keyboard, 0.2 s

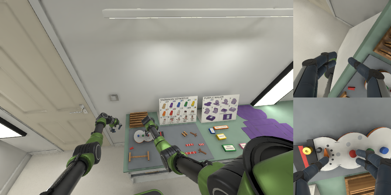R 48 937 484, -12 99 0, -99 -12 -8, 63, tips 0 -40 139, 12 40 141, -12 40 141. L -292 900 516, 0 100 0, 88 0 47, 28, tips 0 23 145, 12 -22 147, -12 -22 146. Base. Camera 1850, 0 68 74, 100 0 0

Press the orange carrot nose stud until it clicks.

R> d2 f1 w1 z2
